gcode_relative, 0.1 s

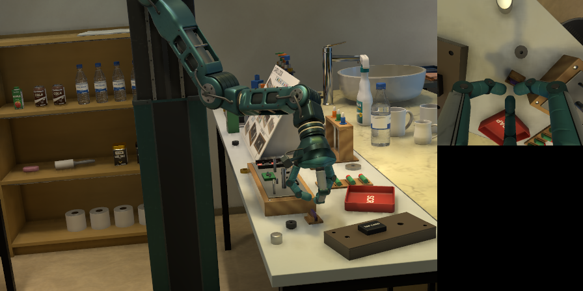R 477 336 875, 0 0 -100, -100 -8 0, 15, tips 0 -16 137, 14 8 136, -14 8 137. Base. Camera 1736 48 1373, -96 5 -26, 7 100 -7

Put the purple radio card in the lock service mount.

G91 G1 X-1.1 Y0.2 Z-10.3 A0.0 B0.0 C0.0 S15.5
